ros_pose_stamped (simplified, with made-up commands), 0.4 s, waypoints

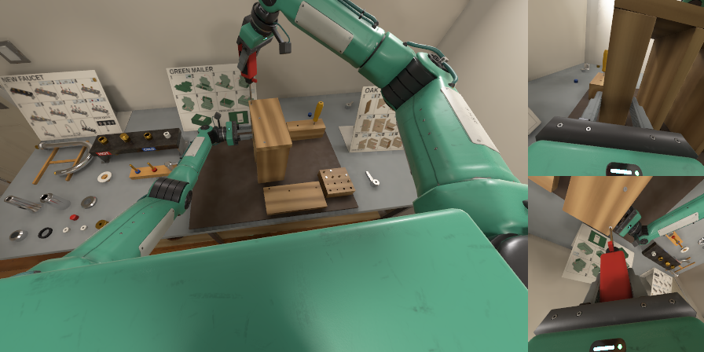R 732 -46 416, 34 36 -87, -72 69 1, 42. L 724 -51 125, -2 -100 0, -100 2 0, 50. Base. Head -9 58. Camera 122 -11 707, 52 -8 -85, -15 -99 0
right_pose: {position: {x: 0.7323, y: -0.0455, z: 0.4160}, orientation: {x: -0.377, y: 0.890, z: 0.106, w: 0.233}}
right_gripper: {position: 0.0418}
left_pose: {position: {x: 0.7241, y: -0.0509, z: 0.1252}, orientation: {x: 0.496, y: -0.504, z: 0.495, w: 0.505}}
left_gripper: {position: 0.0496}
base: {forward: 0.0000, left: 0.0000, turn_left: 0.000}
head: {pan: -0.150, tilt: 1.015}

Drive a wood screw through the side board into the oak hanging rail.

right_pose: {position: {x: 0.7347, y: -0.0451, z: 0.3964}, orientation: {x: -0.367, y: 0.896, z: 0.102, w: 0.228}}
right_gripper: {position: 0.0321}
left_pose: {position: {x: 0.7250, y: -0.0513, z: 0.1245}, orientation: {x: 0.500, y: -0.499, z: 0.496, w: 0.504}}
left_gripper: {position: 0.0393}
